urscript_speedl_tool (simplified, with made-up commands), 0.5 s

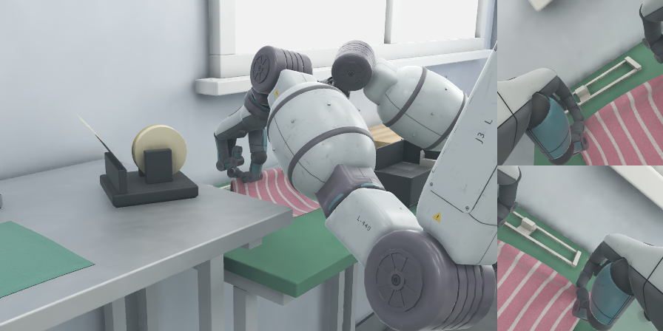R 110 311 1199, 0 100 0, -74 0 67, 0, tips 23 45 133, 29 64 136, 8 56 78. L -17 310 1059, 0 100 0, 75 0 -67, 0, tips 24 -46 133, 29 -63 135, 9 -56 79. Base. Camera 375, 0 25 97, 100 0 0

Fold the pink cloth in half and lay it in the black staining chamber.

right: speedl(in_tool([-0.120, -0.002, -0.144, 0.00, 0.00, 0.00]), a=5)
right: rq_move(255)
right: set_thumb([0.000, 0.000, 0.000])
right: set_index([0.000, 0.000, 0.000])
right: set_middle([0.000, 0.000, 0.000])
left: speedl(in_tool([0.120, 0.004, -0.145, 0.00, 0.00, 0.00]), a=5)
left: rq_move(255)
left: set_thumb([0.000, 0.000, 0.000])
left: set_index([0.000, 0.000, 0.000])
left: set_middle([0.000, 0.000, 0.000])
set_base([0.000, 0.000, 0.000])
